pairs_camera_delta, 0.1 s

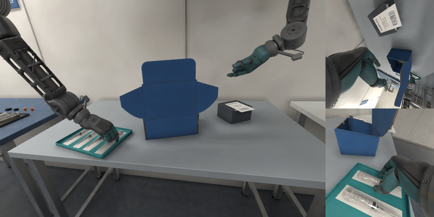R -218 129 643, 21 77 60, 92 6 -39, 18, tips 15 24 124, 15 70 125, 6 44 74, -10 40 66. L 290 -156 618, -95 29 -10, 0 -33 -94, 29, tips 15 -16 124, 15 -77 125, 6 -43 74, -10 -40 66. Base. Camera 366, -6 -93 -37

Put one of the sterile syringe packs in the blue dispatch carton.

R: position x=+0 y=+0 z=+0 rotation rx=-0.1 ry=+0.1 rz=-0.1 grip=-4 thumb thumb_x=-1 thumb_y=+5 thumb_z=+0 index index_x=-1 index_y=-5 index_z=+0 middle middle_x=+0 middle_y=-1 middle_z=+0 ring ring_x=+0 ring_y=+0 ring_z=+0 | L: position x=+0 y=+0 z=+0 grip=-1 thumb thumb_x=+0 thumb_y=+1 thumb_z=+0 index index_x=+0 index_y=+0 index_z=+0 middle middle_x=+0 middle_y=+0 middle_z=+0 ring ring_x=+0 ring_y=+0 ring_z=-1
